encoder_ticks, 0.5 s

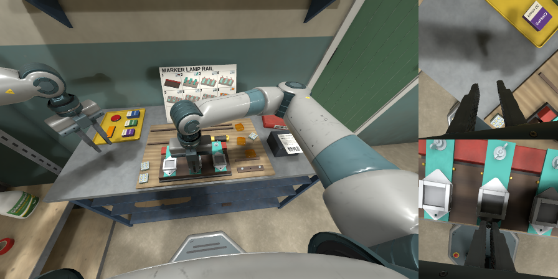R joints 83 14 -87 124 85 -95 110, 412 19 85, 0 0 -100, 0 -100 0, 8. L joints 116 62 -117 117 -81 81 -77, 517 368 148, 0 0 -100, 78 -62 0, 33. Torso joints 633. Base. Camera 133 -7 575, 65 -7 -76, -11 -99 0
2992,2203,1060,3458,3013,966,3299,8,3371,2757,713,3377,1125,2974,1168,33,633,0,0,2048

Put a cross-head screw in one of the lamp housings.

2985,2204,1054,3457,3003,969,3297,7,3371,2757,713,3377,1125,2974,1168,33,633,0,0,2048
